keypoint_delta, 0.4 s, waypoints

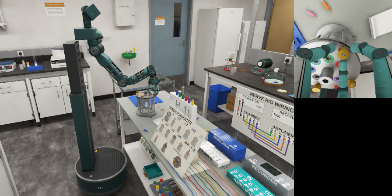R 50 669 1724, 0 100 0, -35 0 -94, 36, tips 0 -27 152, 23 13 152, -23 13 153. Base. Camera 875, -1 38 92, 100 2 0

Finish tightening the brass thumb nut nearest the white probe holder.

R501500500503500505499500497t500500500i501500499m500500500 B500500500
